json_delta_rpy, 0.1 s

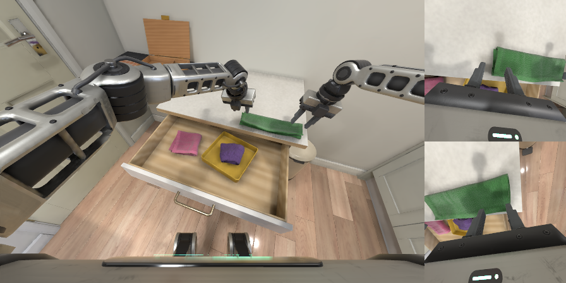R 518 -348 178, 9 15 -99, -33 -93 -17, 45. L 589 -121 187, 38 -29 -88, -40 -91 13, 43. Base. Head 0 52. Camera 115 0 571, 62 0 -79, 0 -100 0

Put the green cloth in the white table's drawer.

{"right": {"position": {"x": 0.6, "y": -7.7, "z": -0.5}, "rotation": {"roll": 0.1, "pitch": 0.3, "yaw": 0.0}}, "left": {"position": {"x": 2.9, "y": -6.1, "z": -2.8}, "rotation": {"roll": -0.3, "pitch": -0.4, "yaw": 0.0}}}
